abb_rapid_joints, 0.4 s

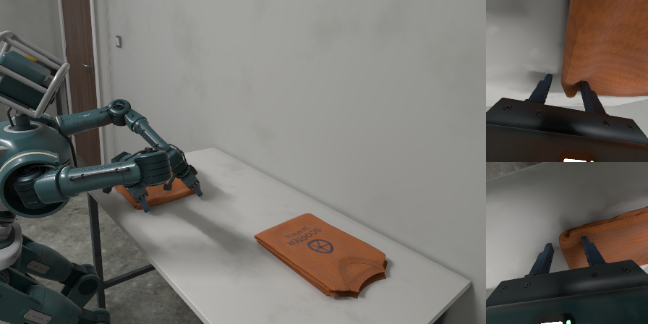R joints 106 28 -110 130 -111 63 -83, 369 -27 820, 33 22 -92, -21 97 15, 54. L joints 105 1 -121 75 76 -70 89, 597 24 821, 54 25 -80, -20 97 17, 55. Torso joints 259. Base. Camera 85 -1238 1491, 46 81 -37, 88 -47 8
T_ROB_R: MoveAbsJ [106.0,27.8,-110.3,129.6,-110.9,63.4,-82.6], vmax, fine, tool0;
T_ROB_R: g_MoveTo 54.3;
T_ROB_L: MoveAbsJ [105.2,0.6,-121.4,75.3,75.7,-70.2,88.8], vmax, fine, tool0;
T_ROB_L: g_MoveTo 55.4;
Set_torso [259.4];
Set_base [0.0,0.0,0.0];

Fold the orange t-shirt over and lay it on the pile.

T_ROB_R: MoveAbsJ [105.1,28.1,-109.9,129.5,-111.5,62.2,-82.2], vmax, fine, tool0;
T_ROB_R: g_MoveTo 37.8;
T_ROB_L: MoveAbsJ [105.3,0.7,-121.7,75.3,76.1,-71.2,87.7], vmax, fine, tool0;
T_ROB_L: g_MoveTo 37.8;
Set_base [0.0,0.1,0.0];
